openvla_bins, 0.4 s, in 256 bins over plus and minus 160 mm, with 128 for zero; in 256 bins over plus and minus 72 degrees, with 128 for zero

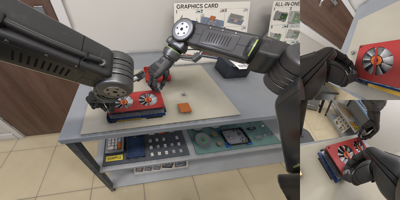R 33 -46 499, 0 71 70, -87 35 -35, 7, tips 13 30 105, 20 49 105, 5 49 106, -8 35 47, -18 35 43. L -134 28 424, 0 71 71, 79 43 -43, 7, tips 12 -29 104, 20 -50 104, 5 -49 105, -8 -35 47, -18 -35 43. Base. Camera 385, 0 -71 -71

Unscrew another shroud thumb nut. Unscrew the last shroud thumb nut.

128 128 128 128 128 128 20 128 112 134 130 138 131 129 137 132 128 128 127 128 128 128 128 128 128 128 128 128 24 127 139 132 129 122 130 128 122 130 128 129 129 128 128 128 128 128 128
